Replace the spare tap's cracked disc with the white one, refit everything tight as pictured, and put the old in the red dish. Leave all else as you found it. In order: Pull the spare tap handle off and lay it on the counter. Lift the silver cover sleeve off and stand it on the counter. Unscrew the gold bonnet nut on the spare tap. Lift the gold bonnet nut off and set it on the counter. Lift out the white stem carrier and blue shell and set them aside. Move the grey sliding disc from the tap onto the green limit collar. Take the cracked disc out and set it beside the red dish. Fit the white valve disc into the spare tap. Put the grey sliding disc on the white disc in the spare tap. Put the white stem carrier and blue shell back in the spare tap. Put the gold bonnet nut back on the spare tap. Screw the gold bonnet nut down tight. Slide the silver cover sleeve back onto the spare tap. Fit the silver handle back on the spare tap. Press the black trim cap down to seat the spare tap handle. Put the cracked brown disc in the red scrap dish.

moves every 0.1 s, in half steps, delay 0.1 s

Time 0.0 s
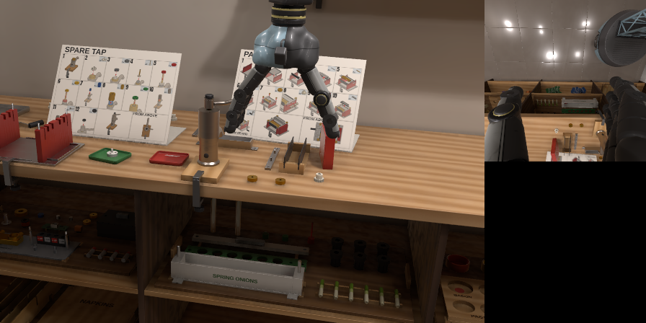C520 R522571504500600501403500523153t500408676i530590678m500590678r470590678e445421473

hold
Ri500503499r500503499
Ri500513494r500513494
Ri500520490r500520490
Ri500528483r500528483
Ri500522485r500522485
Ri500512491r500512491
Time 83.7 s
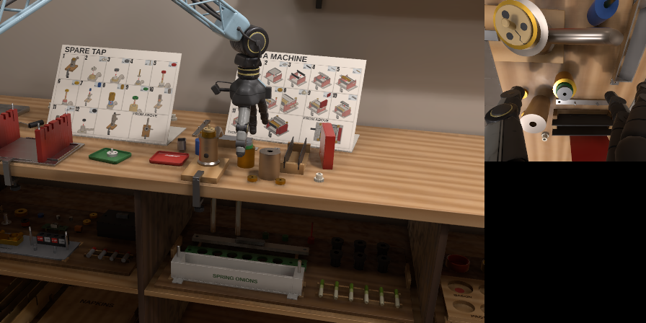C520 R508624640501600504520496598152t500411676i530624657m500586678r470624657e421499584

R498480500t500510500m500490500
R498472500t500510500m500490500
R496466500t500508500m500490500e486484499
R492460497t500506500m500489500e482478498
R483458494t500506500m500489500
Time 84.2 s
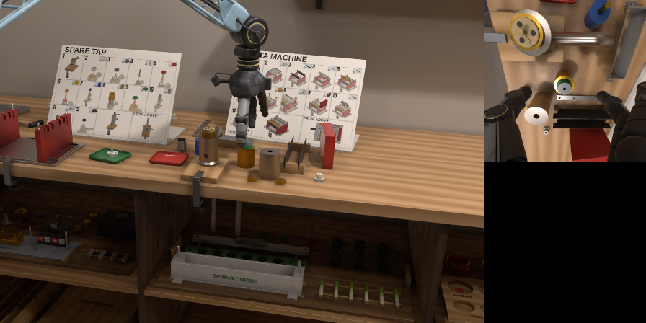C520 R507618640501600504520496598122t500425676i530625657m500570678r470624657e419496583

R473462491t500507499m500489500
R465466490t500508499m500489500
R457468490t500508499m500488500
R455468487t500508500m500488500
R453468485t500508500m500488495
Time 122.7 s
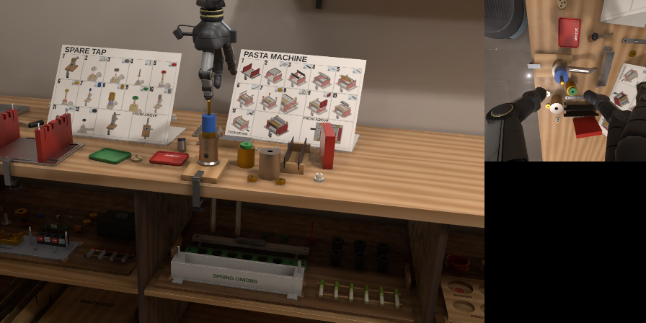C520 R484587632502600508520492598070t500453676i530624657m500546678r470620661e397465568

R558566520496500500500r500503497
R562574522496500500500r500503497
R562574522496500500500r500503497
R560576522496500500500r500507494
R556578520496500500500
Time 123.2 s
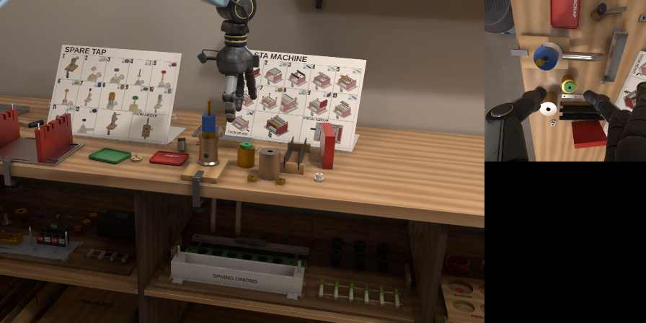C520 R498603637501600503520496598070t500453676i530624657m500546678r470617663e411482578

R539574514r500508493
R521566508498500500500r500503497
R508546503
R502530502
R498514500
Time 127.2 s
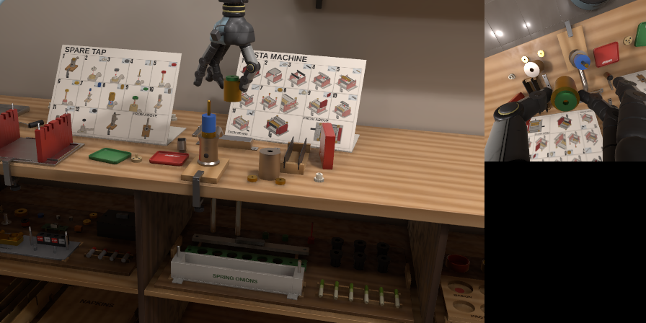C520 R495583636500600500412500548044t500465676i530595677m500532678r470598676e414475565

R430478477500450500500
R446500482498464502500
R465522490498478502500
R484544496500488502500
R496554498500496502500
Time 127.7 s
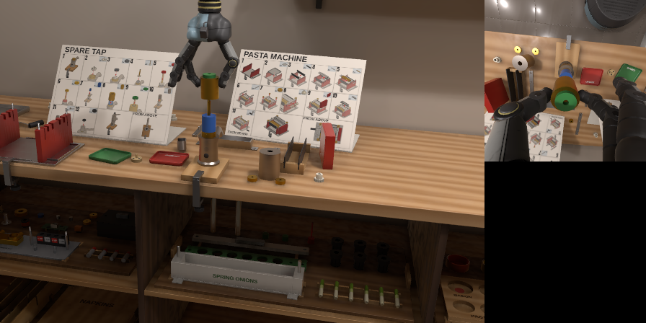C520 R481583631501600500401501514044t500465676i530595677m500532678r470598676e406464557

R500548498
R500534500
R500514500
R500502500
hold
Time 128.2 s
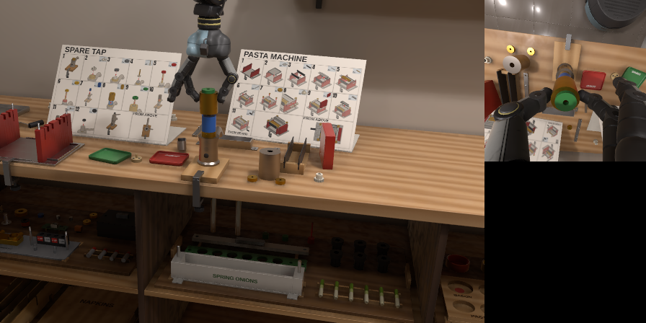C520 R481592631500600500401500513044t500465676i530595677m500532678r470598676e409468559

hold
hold
R500500500
R502504502500500502500
R502508502
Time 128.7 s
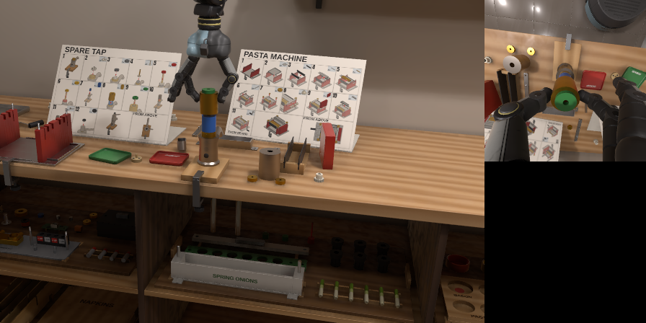C520 R481592631500600500401500513044t500465676i530595677m500532678r470598676e409468559

R502510500
R500508500
R500508500
R500508500
R500510500
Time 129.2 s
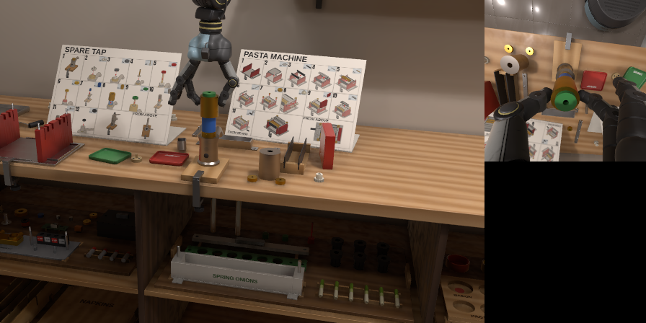C520 R481595631499600500401499513044t500465676i530595677m500532678r470598676e411469560

R498508500
R498508500
R500508500
R500508500
R500508500
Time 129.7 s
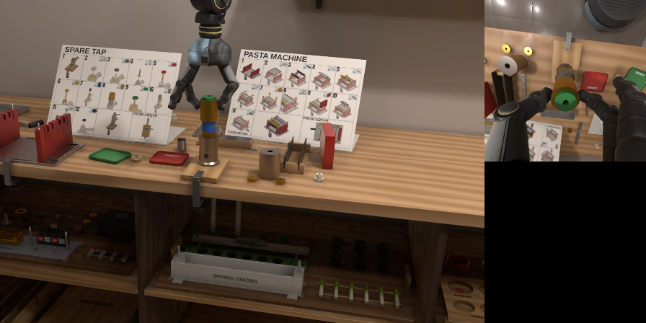C520 R481597631499600500401499513044t500465676i530595677m500532678r470598676e411470560

R500508500
R500508500
R500510498
R498510498e497502508
R498508500
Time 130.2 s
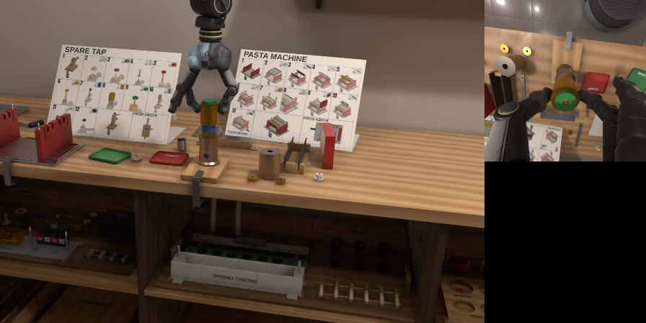C520 R481600631499600500401499513044t500465676i530595677m500532678r470598676e412471561

R498508502
R500508500
R500508498
R498508500
R498510500
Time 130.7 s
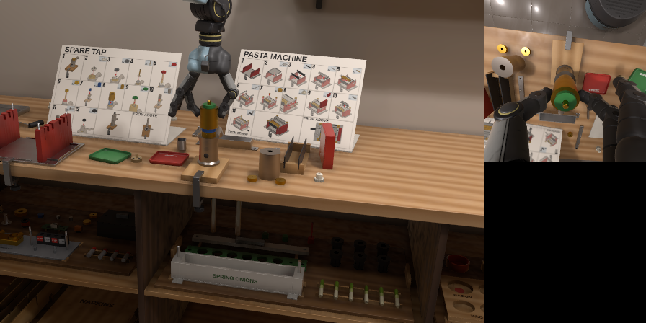C520 R481602631499600500401499513044t500465676i530595677m500532678r470598676e412472562

R500510500
R500510500
R500508500
R500510498
R500510498
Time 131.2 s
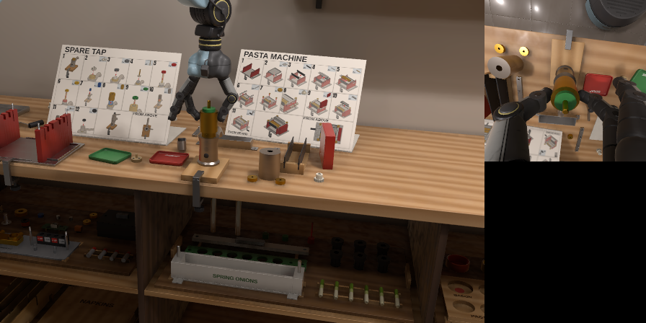C520 R481605631499600500401499513044t500465676i530595677m500532678r470598676e413473563

R500508500
R500498500
hold
hold
hold
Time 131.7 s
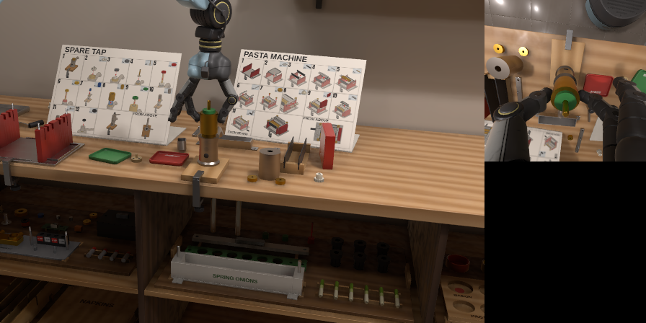C520 R481606631499600500401499513044t500465676i530595677m500532678r470598676e414473563

hold
hold
R500500500500516498500
R500500498500534496500
R500498498500560496500
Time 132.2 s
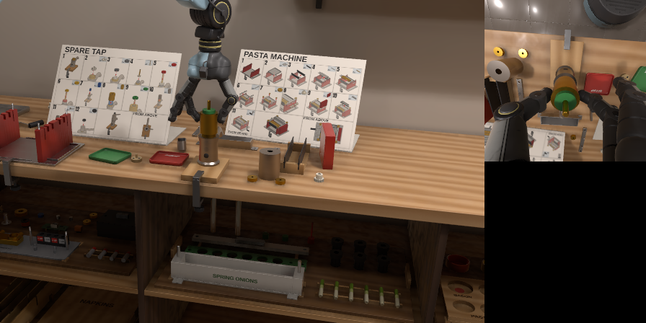C520 R481606631499600500402499521044t500465676i530595677m500532678r470598676e413473564

R500498500500584498500
R500500500500596500500
R500500500500596500500
R500498498500596500500
R500498498500596498500
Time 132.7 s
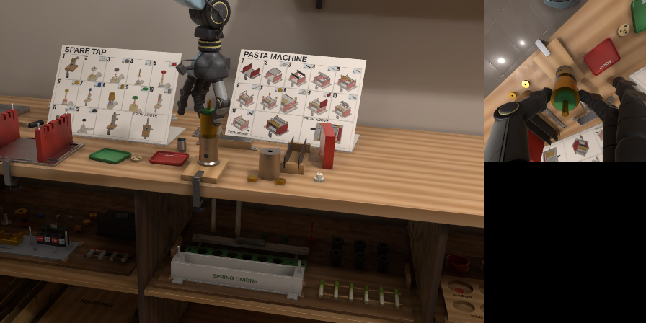C520 R481606631500600500439500579043t500466676i530595677m500532678r470598676e407473570

R500500500500596498500
R500498500500596500500t500513497m500479494r500499500e470508537
R500498500500596500500
R500500500500594500500
R500498500500594500500r500498501
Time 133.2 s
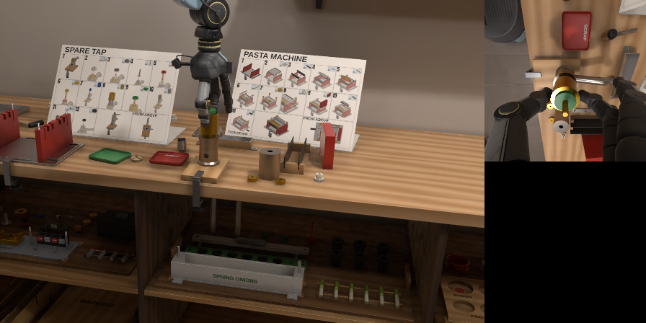C520 R481606631500600500533500594044t500465676i530595677m500532678r470596676e400474578

R500498500500596500500
R500498500498596500500
R500500500500596500500
R500500500500596500500
R500498498500596500500e472518535
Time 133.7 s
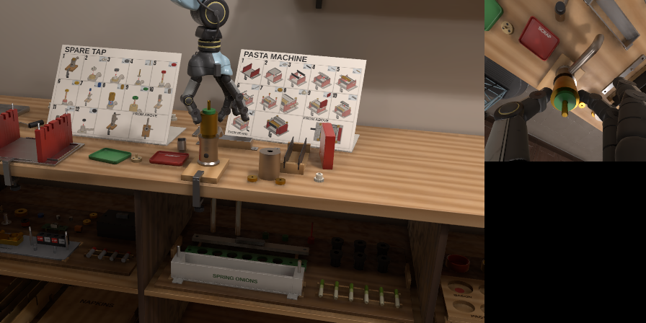C520 R481606631500600500594500534044t500465676i530595677m500532678r470595677e393477586

R500498500500594500500
R498498500500594498500
R500498500500596500500
R500498500500596500500
R500498500500594500500e475524532
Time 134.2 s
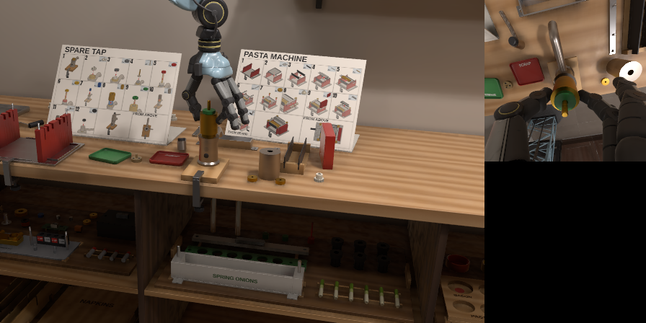C520 R481607631500600500585500448044t500465676i530595677m500532678r470595677e386482595

R500498500500592498500
R500498500500590498500
R500498500502590500500
R500498500502592500500e479528530
R500498500500592500500
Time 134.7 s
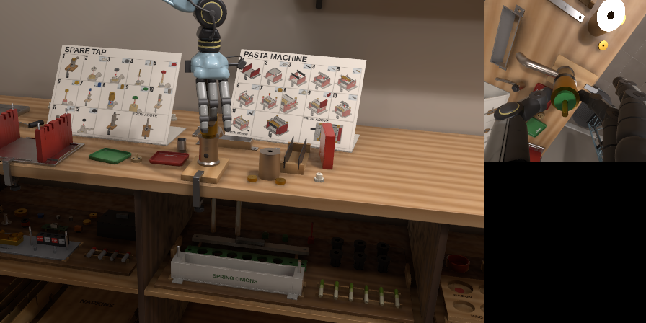C520 R481607631500600500516500401044t500465676i530595677m500532678r470595677e380488603

R500498500500586500500
R500498500500576500500
R500498500500558498500
R500498500500530498500
hold
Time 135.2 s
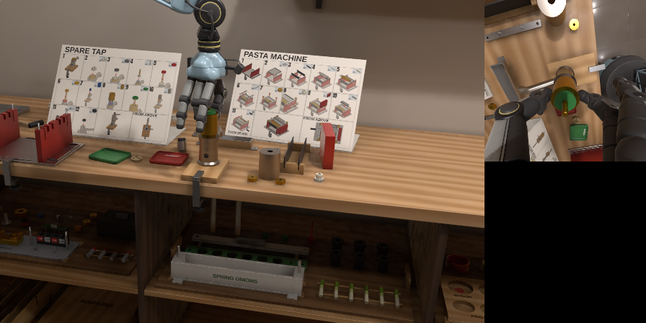C520 R481607631500600500453500412044t500465676i530595677m500532678r470595677e376495609

hold
R500498498500496500500t500512497m500482495
Rt500505499m500492498
R500500498502500500500t500499500m500501500
R500500498502498500500
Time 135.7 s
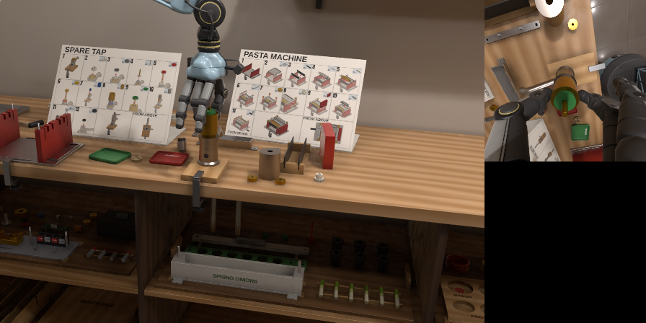C520 R481607631500600500451500413044t500465676i530595677m500532678r470595677e375495609

R500500498500476500500t500499500
R500500498498450500500m500501500e507490491
R500500500500428500500t500498500m500502500
R500500500500416500500t500496500i500507496m500505500r500507496
R500498498500410500500t500496499i500517491r500517491
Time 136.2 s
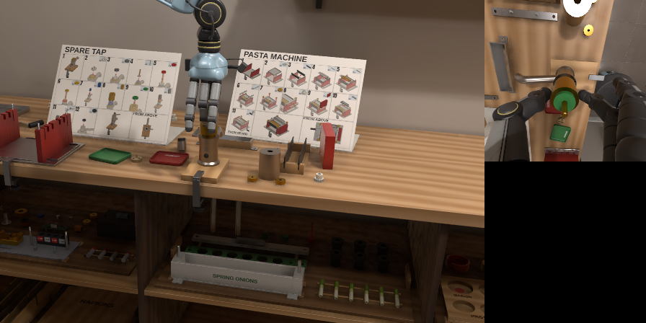C520 R481607631500600500490500401050t500462676i530595677m500535678r470595677e377492607

R500498500498408500500i500518489m500503500r500519489
R500498502498406500500t500499500i500516490r500517489e521478474
R502500502500406500500r500512491
R502500500500406502500i500508493r500510491
R500498498500408502500i500506495r500507494
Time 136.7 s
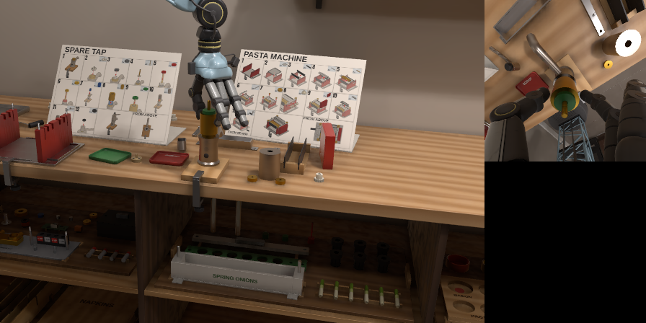C520 R481607631500600500569500428056t500459676i530615665m500538678r470619662e383485599

R500498502500408500500i500505496e521480474
R498500502500406500500
R500500502500406500500i500505496r500501499
R500500500500406500500i500505496
R498500500500406500500i500505495
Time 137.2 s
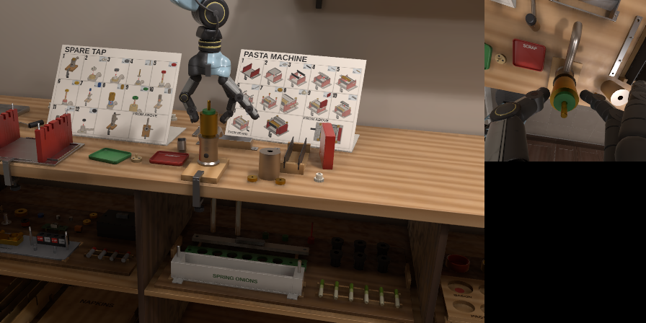C520 R481607631500600500600500507056t500459676i530620661m500538678r470624657e390480591

R498500500500408500500
R500500500500408500500i500504496
R500498500500406500500i500503497e521490474
R498498500500406500500i500503497
R498500500498408500500
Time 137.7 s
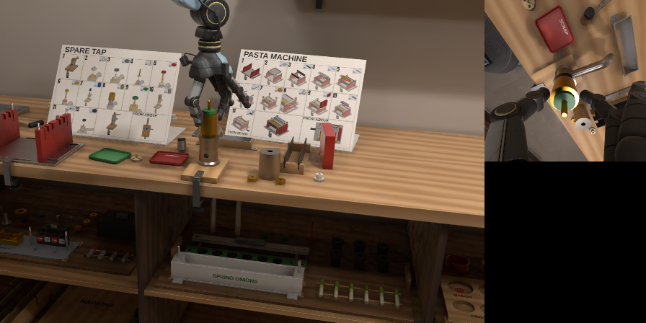C520 R481607631500600500558500582056t500459676i530620661m500538678r470625657e396476583

R500500498498408500500i500503497
R500500500500406500500i500503497
R498500500500404500500i500503497
R498500500500404500500i500507494
R498500500500404500500
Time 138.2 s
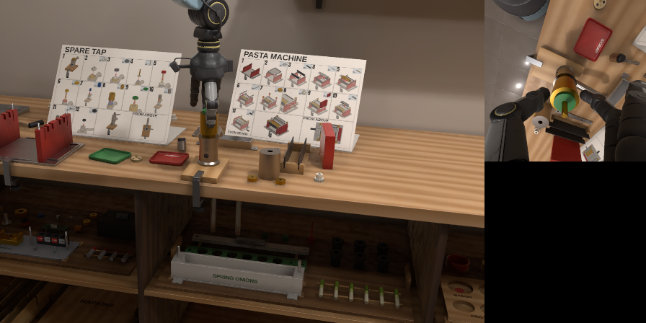C520 R481607631501600500473500596056t500459676i530617663m500538678r470625657e403473575

R500500498500406500500i500508493
R500500498500406500500i500503497
R500500498500406502500
R500500500498416500500e520500478
R500500500500430500500
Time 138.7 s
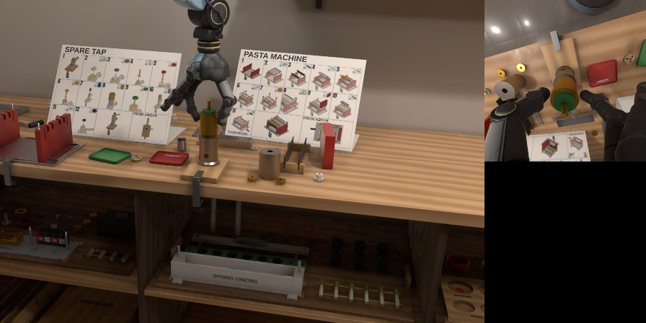C520 R481607631500600500409500541056t500459676i530624657m500538678r470625657e410472566

R498500502500452500500
R500500498500480500500
hold
hold
Rt500501500
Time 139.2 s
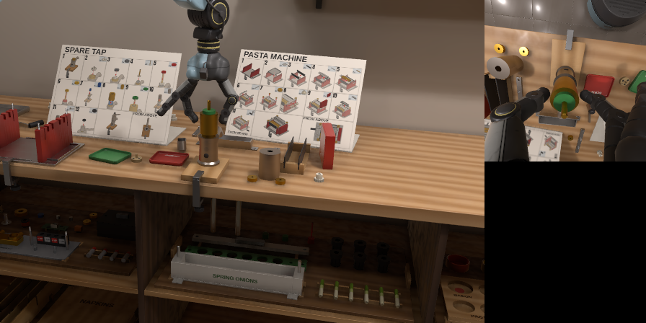C520 R481607631500600500401500513056t500459676i530625657m500538678r470625657e413473563

R500498500500502500500t500504500m500496500
Rt500505500m500495500
Rt500505500m500495500
R500500500500498500500t500506500m500495500
Rt500500499m500495500
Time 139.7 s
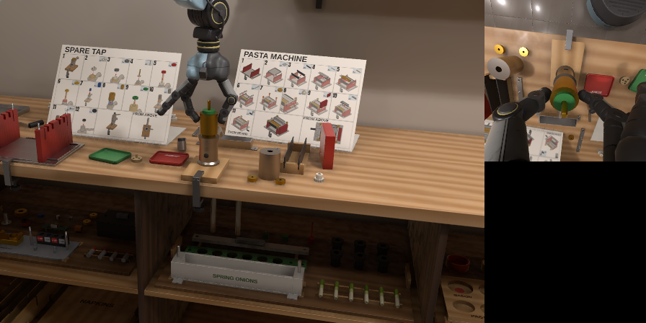C520 R481607631500600500401500514048t500463676i530625657m500534678r470625657e413472563

R500500500500504500500t500501500m500499500
R500500500500526500500t500506499i500497503m500491498r500497503
R500500500500550500500t500513497i500493506m500484495r500493506
R500500500500574500500t500515496m500479493r500493506
R500500500500588500500i500492506m500480494r500492506
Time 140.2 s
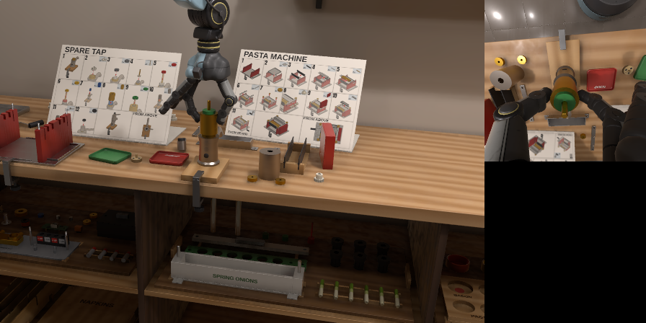C520 R481607631500600500405500532045t500464676i530622659m500532678r470622659e412472565

R500498502500594500500t500515496i500492506m500479494r500492506e470502535
R500498502500598500500i500492506r500492506
R500498502500598500500i500492505r500492505
R500498500502598500500i500492505r500492505
R500498500500596498500i500492505r500492505
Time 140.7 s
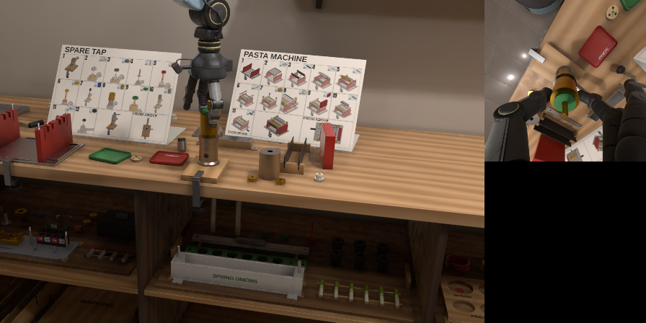C520 R481607631500600500472500596043t500465676i530609669m500531678r470609669e405473573

R502498500500596498500i500492505r500492505
R502498502500594500500i500493504r500492504
R502498500500594500500e472512535
R502498500500594500500
R502498500500594500500i500498501r500496501
